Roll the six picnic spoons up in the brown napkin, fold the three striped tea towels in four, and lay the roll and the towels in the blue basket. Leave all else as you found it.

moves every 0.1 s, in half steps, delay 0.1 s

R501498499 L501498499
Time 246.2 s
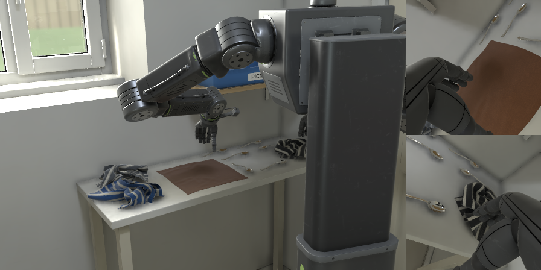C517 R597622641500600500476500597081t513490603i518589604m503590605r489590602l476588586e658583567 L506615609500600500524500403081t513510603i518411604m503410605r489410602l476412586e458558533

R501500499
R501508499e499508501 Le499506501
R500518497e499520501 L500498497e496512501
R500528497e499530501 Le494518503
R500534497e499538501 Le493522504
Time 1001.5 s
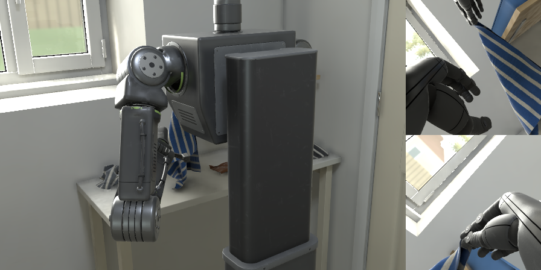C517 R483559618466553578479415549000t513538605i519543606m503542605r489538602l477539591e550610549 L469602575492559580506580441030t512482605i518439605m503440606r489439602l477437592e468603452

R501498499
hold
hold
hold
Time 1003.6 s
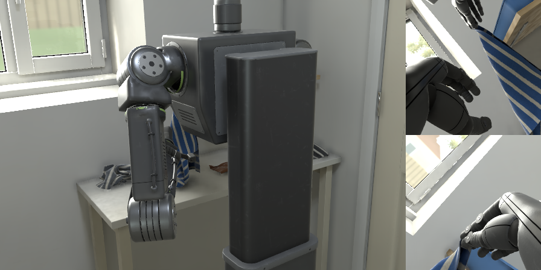C517 R483559618468553579480415549000t513538605i519543606m503541605r489538602l477539591e549610549 L472601575490557581506582443030t512482605i518439605m503440606r489439602l477437592e474603452

R484528483497494497500e526502516 L462500489484500498500
R477538475494490497500e536500524 L447502484477500497500
R472542474493488496500e536498526 L441502484475498496500
R474542472492488497500e535496528 L442502486475498496500
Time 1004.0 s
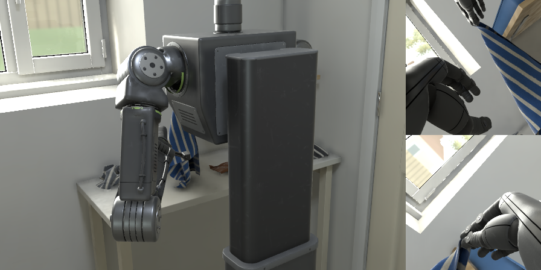C517 R481563616467554577478416549000t513538605i519543606m503542605r489538602l477539591e553610551 L467602574491563577507578437030t512482605i518439605m503440606r489439602l477437592e463603452

R474542472493490498500e533496529 L444502484476498498500
R475542474493490498500e530494532 L444500484476500498500
R475542474494490497500e526494530 L444502484476500498500
R475540474494488497500e521496522 L442502486476500498500
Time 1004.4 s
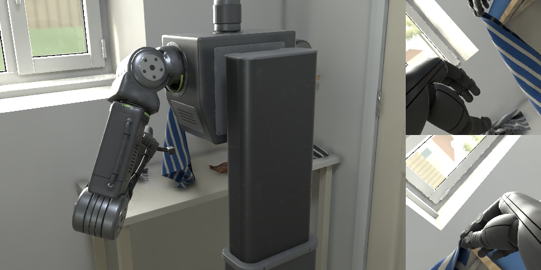C517 R476570611463558573473418551000t513538605i519543606m503542605r489538602l477539591e558609556 L456603571492574567509567427030t512482605i518439605m503440606r489439602l477437592e446599452

R477542472493488496500e518496516 L442504486476500498500
R477542472493486496500e517498509 L442502486476502498500
R478542471493486496500e515498505 L445504486476504498500
R478544471494484497500 L444506487477508499500
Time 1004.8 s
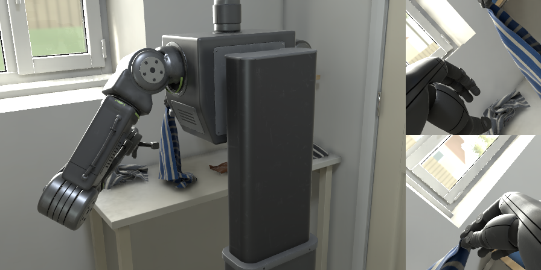C517 R471578606459561568468421552000t513538605i519543606m503542605r489538602l477539591e562608559 L446604568494583556510556418030t512482605i518439605m503440606r489439602l477437592e430591453

R480544473494482497500 L442506488479512501500
R480544473493480496500 L442508488479514501500
R481544471493480496500 L442506488479514501500
R481544471495482494500 L442508488479512501500
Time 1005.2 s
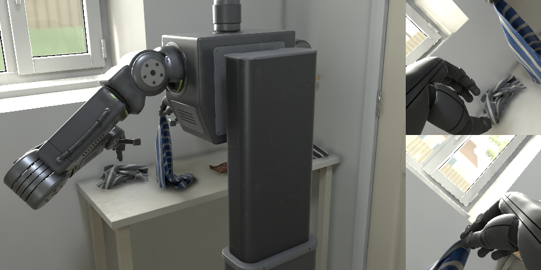C517 R467586601454564561461423551000t513538605i519543606m503542605r489538602l477539591e565608559 L436605566497590544505545411030t512482605i518439605m503440606r489439602l477437592e416578454

R480544470496482496500 L442506488480512499500
R480544470495482494500 L442508488480512499500
R481544471493480496500 L441508490479512501500
R481544471493480496500 L441508490479512501500
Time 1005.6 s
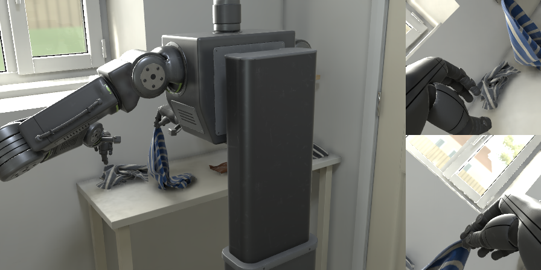C517 R463594596450568554453426549000t513538605i519543606m503542606r489538602l477539591e567608558 L426607563500594533498533406030t512482605i518439605m503440606r489439602l477437592e406564455

R481542474494482497500 L445506491482512501500
R488530481496488498500 L463502493486508500500
hold
L497498497497502500500
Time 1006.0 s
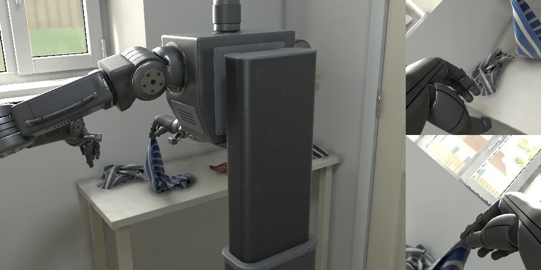C517 R459601592447571547446429546000t513538605i519543606m503542606r489538602l477539591e568608558 L416609561502597522491522403030t512482605i518439605m503440606r489439602l477437592e402556457

hold
hold
hold
hold
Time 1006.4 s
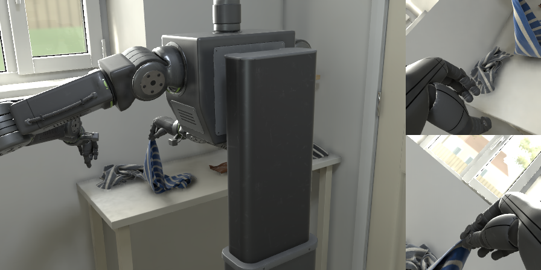C517 R459602591446571546446429546000t513538605i519543606m503542606r489538602l477539591e568608558 L415609561503598521490521403030t512482605i518439605m503440606r489439602l477437592e401555457

hold
hold
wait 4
R497488500 L514508500507492493500
R493476498501502501500e480500511 L527518499514484489500
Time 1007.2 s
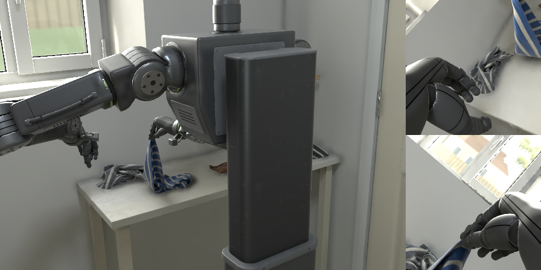C517 R459602591446571546446429546000t513538605i519543606m503542606r489538602l477539591e568608558 L415609561503598521490521403030t512482605i518439605m503440606r489439602l477437592e401555457

R487468498501504501500 L537526501520478484500
R487464498501504501500 L541528500522476482500
R487464498501504501500 L540528501520476481500
R489466500503504503500 L540528498520476481500
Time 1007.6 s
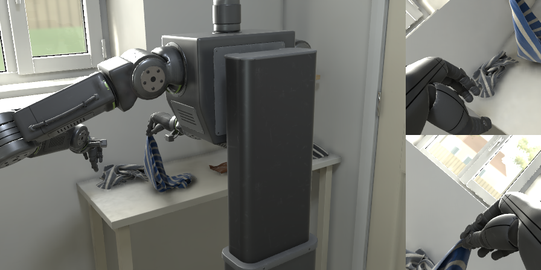C517 R457597591447570547447429546000t513538605i519543606m503542606r489538602l477539591e564608560 L420613562508595531503531405030t512482605i518439605m503440606r489439602l477437592e405561455

R489466500503506503500 L538528500520476481500
R489466500503506503500 L538530500522476482500
R487464498 L538530500522476482500
R487464498503504503500 L538530500522476482500
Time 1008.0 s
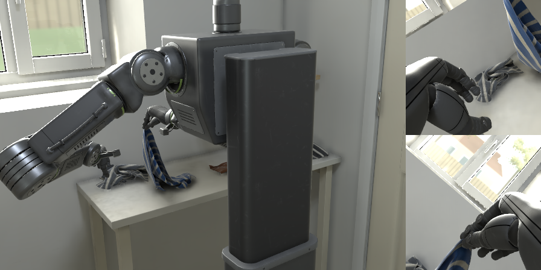C517 R454591591447569549450428547000t513538605i519543606m503542606r489538602l477539591e559609559 L427618562513589544520541411030t512482605i518439605m503440606r489439602l477437592e416575450

R486464500503504503500 L538530500520476481500
R487466501503506503500 L538530500520476481500
R487466501 L538530500519476482500
R489468500501504501500 L537528498517476484500
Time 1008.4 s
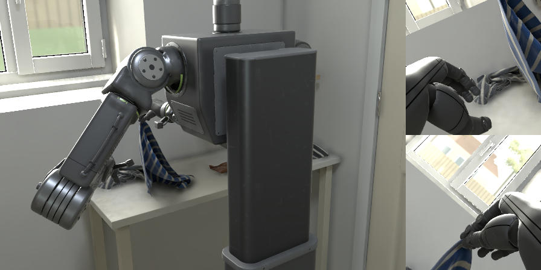C517 R452585591448568552452426547000t513538605i519543606m503542606r489538602l477539591e553608559 L433623563516581557537548421030t512482605i518439605m503440606r489439602l477437592e435589446

R493476498 L527520499513482488500
R499488499501502501500 L516510499
hold
hold
